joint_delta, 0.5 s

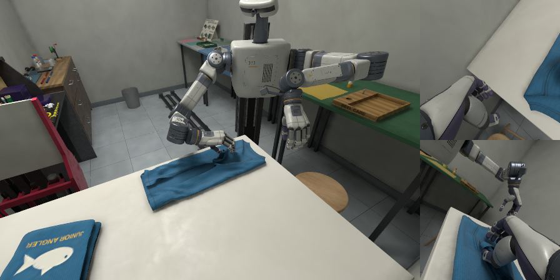R joints 39 36 -21 81 110 -93 -71, 525 -184 836, -6 50 -87, -11 86 50, 26, tips 15 26 124, 21 67 125, 4 67 125, -13 68 122, -28 70 109. L joints 100 27 -96 107 61 -83 88, 561 44 903, 0 0 -100, -100 -8 0, 42, tips 15 -18 124, 21 -75 126, 4 -76 125, -12 -76 122, -27 -78 109. Torso joints 569. Base. Camera 1184 -205 1362, -81 -6 -58, -4 100 -5

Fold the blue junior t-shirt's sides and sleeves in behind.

R496500501507500503503492t500504500i500498500m500496500r500496500l501496500 L500500500500500500500501t500500500i500501500m500500500r500500500l500500500 B500500500
